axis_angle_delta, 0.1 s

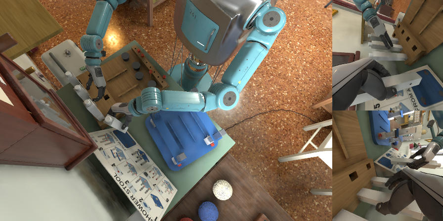R 692 -103 908, 67 -2 -75, 4 100 0, 52, tips 16 13 124, 21 80 125, 4 80 126. L 693 115 972, 53 23 -81, -35 93 4, 25, tips 15 -26 124, 21 -66 125, 4 -66 125. Base. Camera 713 352 1732, -26 -19 -95, -75 66 7

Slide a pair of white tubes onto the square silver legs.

right position: 1.4 0.1 -1.6; rotation: 0.46 0.71 0.53 0.1; gripper: 5.2; thumb: 0.0 0.0 0.0; index: 0.0 0.1 0.0
left position: 0.0 0.0 0.0; gripper: 1.0; thumb: 0.2 -2.5 -0.8; index: -0.1 1.7 -0.5; middle: 0.0 0.9 -0.3
base: 0.0 0.0 0.0
